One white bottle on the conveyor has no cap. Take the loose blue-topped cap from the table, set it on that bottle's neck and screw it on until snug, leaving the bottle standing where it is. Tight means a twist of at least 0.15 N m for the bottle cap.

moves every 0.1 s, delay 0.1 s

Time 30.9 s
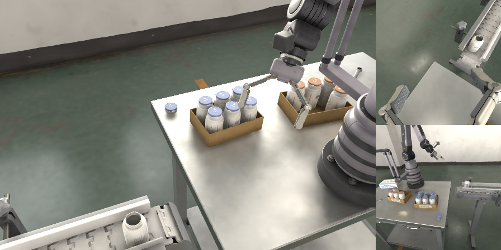C542 R534598362466575443409487539092

hold
R498500501500501500500
R492502504501504499500
R482505509502509498500
R470507516502515497500
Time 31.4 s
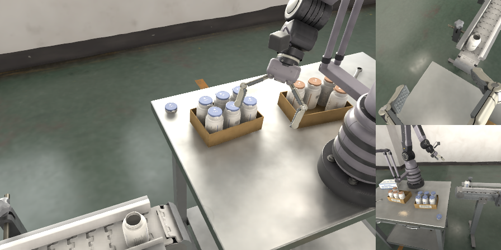C542 R530599364463576446411488544092

R459510524503522495500
R450513531503528494500
R443516539503534495500
R440518547503540495500
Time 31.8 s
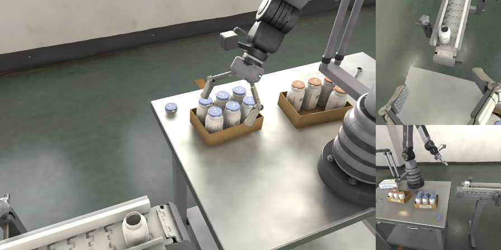C542 R509604377452581467435492576092

R440521553502545494500
R442524559500549495500
R448526564500553496500
R457528565499555497500
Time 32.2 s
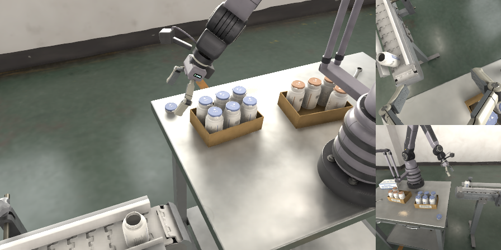C542 R487613399447585500490494599092

R465530564499556499500
R475533561499557501500
R485535556499557502500
R495536549500555502500
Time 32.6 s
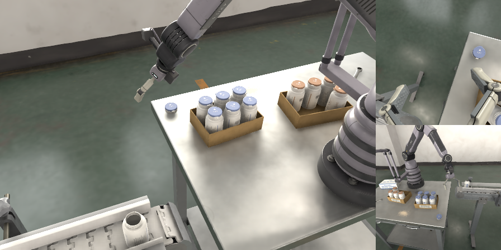C542 R473629428469586540575497566092

R503535541501551502500
R509534533502547502500
R512532525502543501500
R514529519502538501500
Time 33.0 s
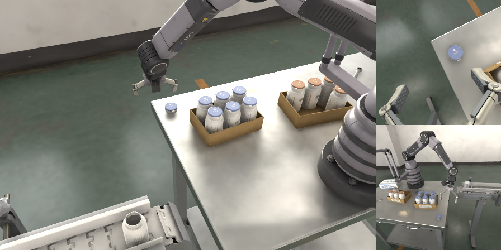C542 R476644443501585553600498500092

R513525513502532501500
R512520508503526500500
R510515505502520500500
R507510503501513500500
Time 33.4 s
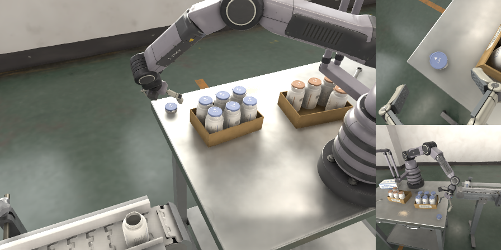C542 R481652447521583551593499463092

R504506502501506500500
R501502500501502500500
R500500500
hold
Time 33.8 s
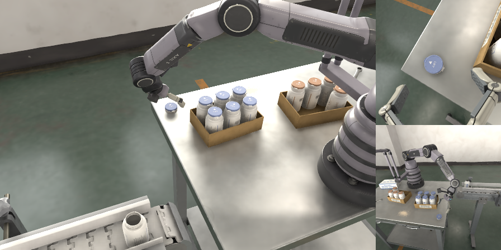C542 R482654448525583550589500455092

hold
R501505503500500500468
R502511507
R503515513
R503516518
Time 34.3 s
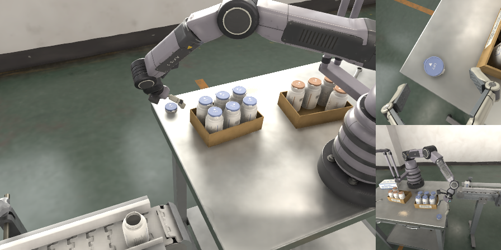C542 R483658451525583550589500455082

R503518518
R503520513
R502518507
R500514503
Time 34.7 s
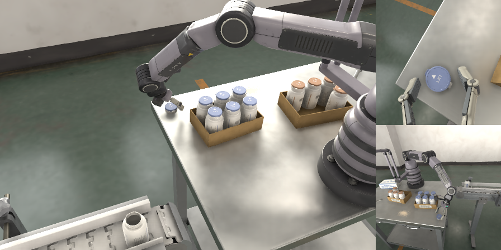C542 R484665456525583550589500455060

hold
R500502500
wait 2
R500501499500499500460
R500501499500499500490
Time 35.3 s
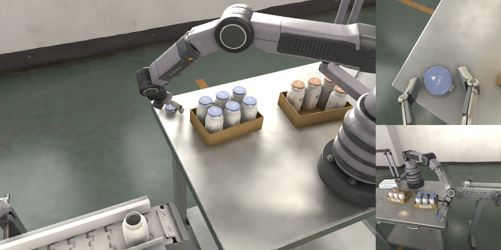C542 R484668457525583550589500455060

R500501500500500500490
R500502500500500500490
R501503500500500500490
R501503500500500500490
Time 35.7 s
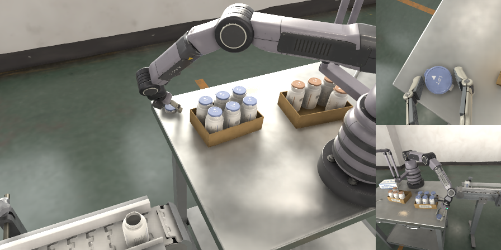C542 R484667457525583550589500455049

R501503500499500500490
R501504501499500500490
R501504501500500500490
R501504500500500500490
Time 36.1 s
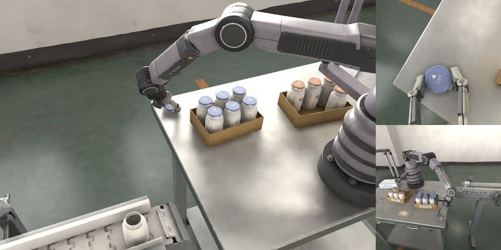C542 R484667456525583550589500455039

R501504500500500500490
hold
R500500500
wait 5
R500499500
R500491500
R500484499
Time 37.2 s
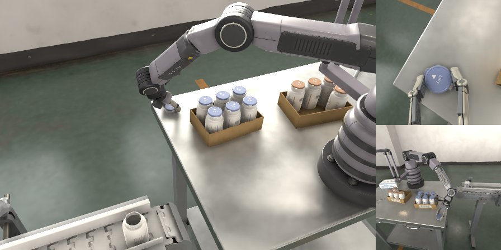C542 R484667456525583550589500455039

R500487499
hold
hold
hold
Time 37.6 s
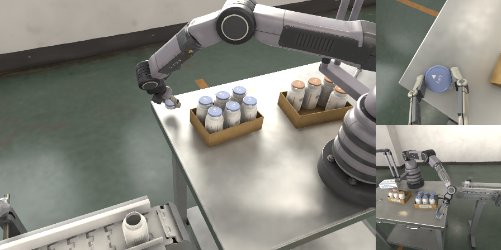C542 R484662456525583550589500455039

R500479493500497500500
R501459484501492500500
R502457475502487499500
R504465469502484499500
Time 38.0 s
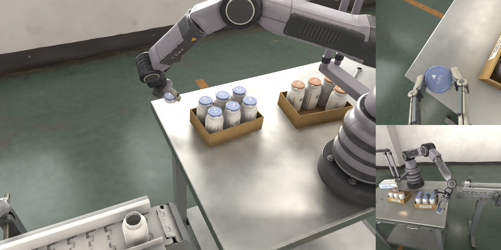C542 R484651452521582553593501463039

R505473465502483499500
R506480462503482499500
R506485461503482499500
R506488460502482499500
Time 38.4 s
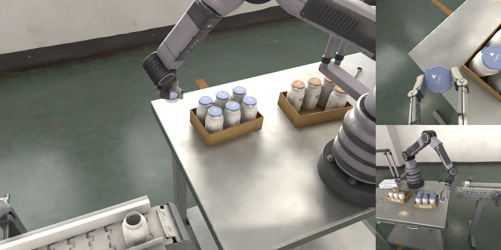C542 R487640436507580560599500489039

R507491459502482500500
R507493459503482500500
R507495458503481500500
R507496457502482501500
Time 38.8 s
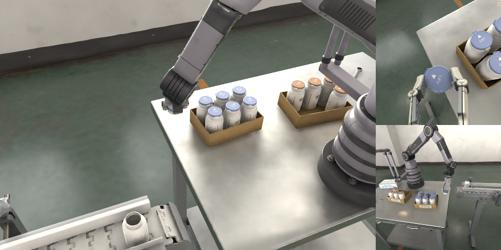C542 R490637418490577563599500516039

R507497456502482501500
R507498455502482501500
R507500455502482501500
R507501455503482501500
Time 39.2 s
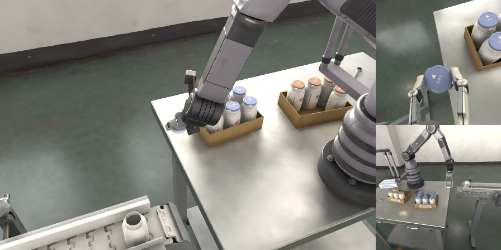C542 R493636399471575560590500543039

R507501455503482501500
R507501454502482501500
R506502454501481502500
R505503454502481502500
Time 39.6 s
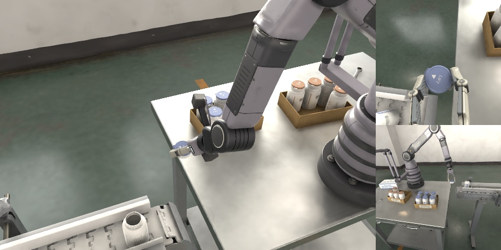C542 R496636379454572552575500566039

R503504454502482502500
R501505455501482502500
R499505456501482502500
R496505458501482502500
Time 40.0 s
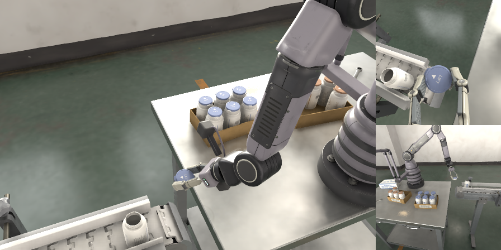C542 R497638356438569537551500586039

R492505467501484502500
R490505478501488502500
R493503488500493501500
hold
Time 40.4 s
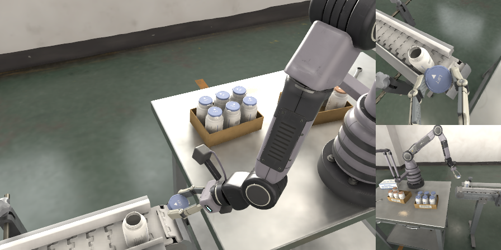C542 R494640346430567527536500593039

hold
hold
hold
R487501496502497504500
R475502492503494509500
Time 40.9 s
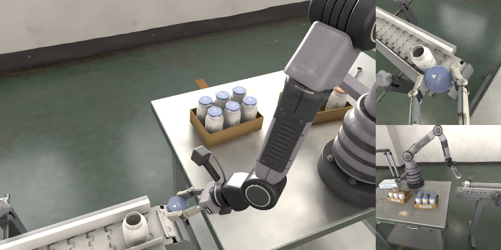C542 R492640345428565525533500594039

R471503493504492512500
R472503494503491513500
R476503497503492512500
R482503499502494510500
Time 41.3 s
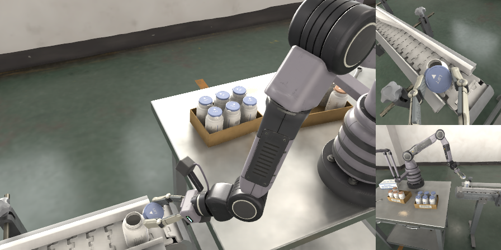C542 R481641342417552519523500597039

R486505501501496506500
R488506503
R491506502
R493506501
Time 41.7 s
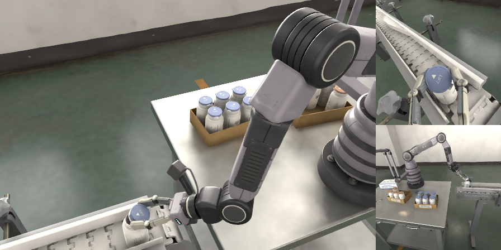C542 R474644343412545516518500598039

R495505501500500499500
R495503501500500497500
R495501501499500493500
R495500501498500488500
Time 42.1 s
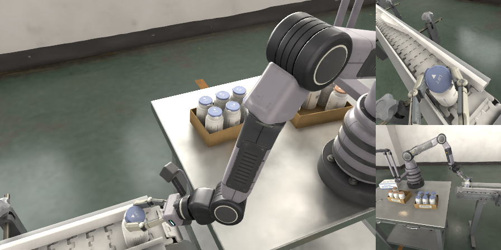C542 R472645343415550516518500598039

R495499501497500486500
R496499501497500485500
R496499501497500485500
R496500500497500485500
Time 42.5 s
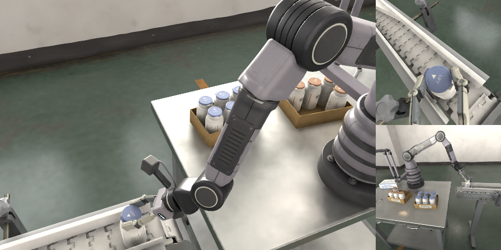C542 R470645344428568514518500598039

R497501500497500487500
R497501500498500489500
R498501501498500491500
R499501501498500493500
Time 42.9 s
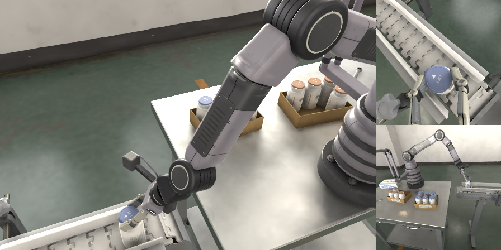C542 R469645344441580511518500598039

R499502500499500495500
R500503499500500497500
R501503500
R501503500
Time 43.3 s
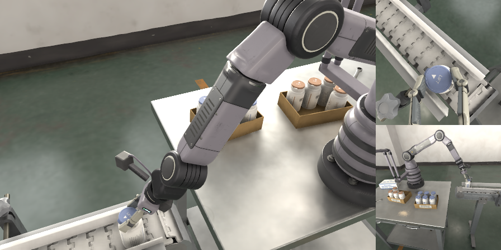C542 R469646344444583510518500598039

hold
R501503500500500499500
hold
hold
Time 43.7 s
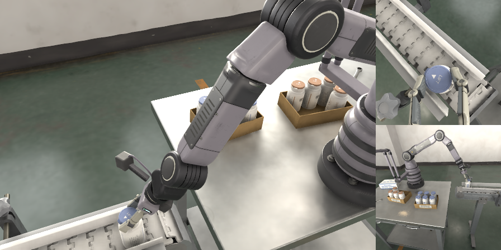C542 R469646344445583510518500598039

R501503501500500499517
hold
hold
hold
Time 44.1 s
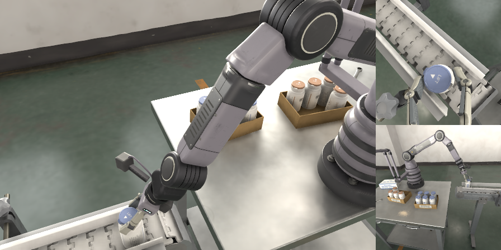C542 R469647344445583510518500598055

hold
hold
R500498500500499500500
R498488499500496498500
R497480499499491497500
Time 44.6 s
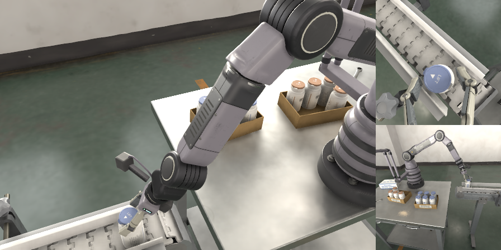C542 R469646344446583510517500599056

R497484500499480498500
R499494501500470499500
R500499501500463500500
R499500501500459500500
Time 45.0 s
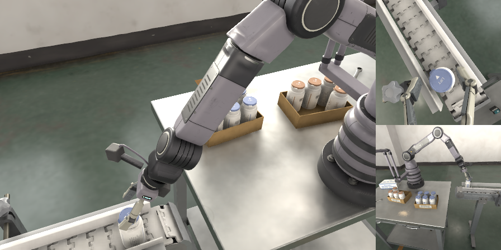C542 R468641344448585491483500599056

R499500501500455500500
R500501501500451500500
R500501501500453500500
R500500501500459500500
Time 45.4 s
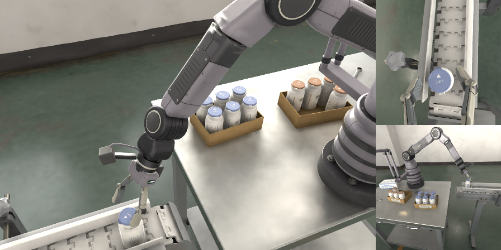C542 R468641344465585460424500565056

R501500501500472499500
R501500501500487499500
hold
hold
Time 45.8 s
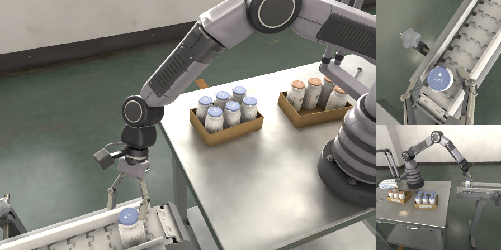C542 R468641345481585451407500536056

hold
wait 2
R499500499
hold
R500500499
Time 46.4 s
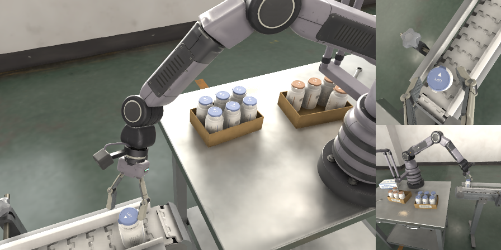C542 R468641344481585451407500536056

hold
hold
R500500500500500500468
hold
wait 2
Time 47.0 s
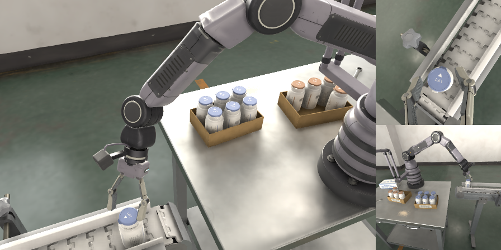C542 R468641344481585451407500536046

hold
hold
hold
hold
